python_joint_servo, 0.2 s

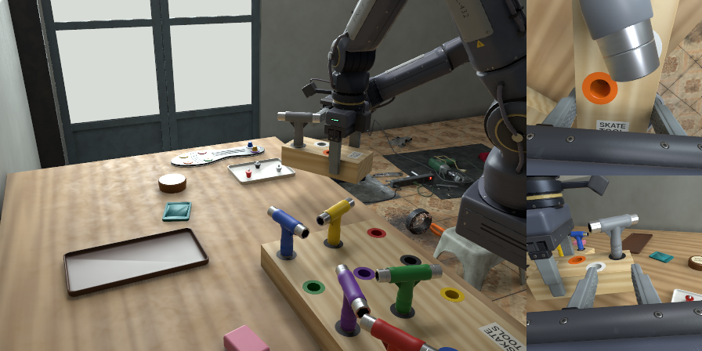R joints -10 86 25 52 44 64 62, 496 259 916, -37 92 -10, 93 37 -1, 42. L joints 20 20 8 119 -35 41 38, 373 299 873, 0 0 -100, 41 -91 0, 80. Torso joints 496. Camera -335 936 1264, 78 -48 -41, -52 -85 1
right.servo_j([-0.182, 1.507, 0.443, 0.904, 0.772, 1.123, 1.074])
right.gripper.move(0.042)
left.servo_j([0.350, 0.357, 0.135, 2.080, -0.603, 0.722, 0.657])
left.gripper.move(0.080)
torso.move(0.496)

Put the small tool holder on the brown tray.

right.servo_j([-0.155, 1.496, 0.433, 0.904, 0.760, 1.157, 1.075])
left.servo_j([0.458, 0.357, 0.146, 2.035, -0.597, 0.722, 0.628])
left.gripper.move(0.070)
